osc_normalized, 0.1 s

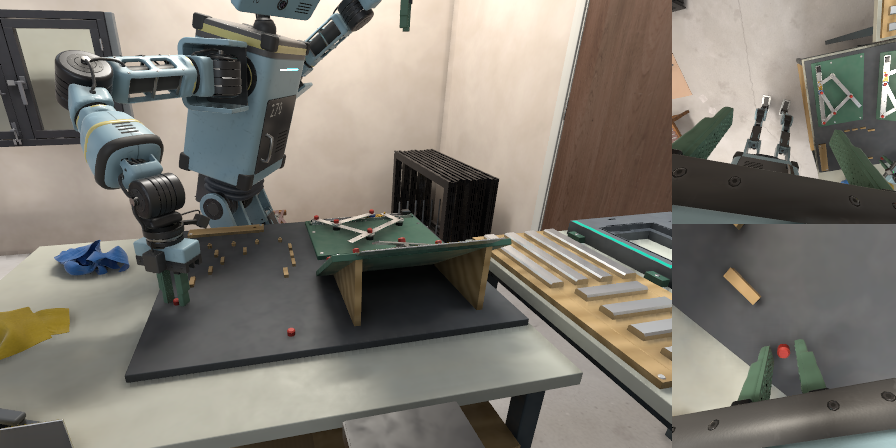R 120 -683 30, 0 0 -100, 100 -9 0, 26. L 483 16 556, 0 0 -100, 0 -100 0, 110. Base. Camera 571 -1240 445, -21 90 -38, 97 23 0

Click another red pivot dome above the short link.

[0.000, 0.000, 0.000, 0.000, 0.000, 0.000, 1.00, 0.000, 0.000, 0.000, 0.000, 0.000, 0.000, -1.00, 0.000, 0.000, 0.000]
